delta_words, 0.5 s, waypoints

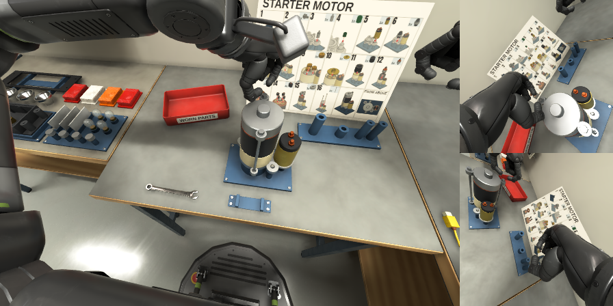R 345 205 265, 0 100 0, -63 0 78, 8, tips 17 30 106, 18 64 108, 6 43 74, -10 41 66, -21 39 60. L 58 236 298, 8 99 9, -68 12 -72, 8, tips 18 -30 106, 18 -63 108, 6 -43 74, -10 -41 66, -21 -39 60. Base. Camera 1267, -2 84 54, 100 3 0

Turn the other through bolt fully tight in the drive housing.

R right 0 open 1t500500500i500500500m500500500r500500500l500500499 L right 3 down 9 near 2 ccw 2 open 1t500500500i500500500m500500500r500500500l500500500
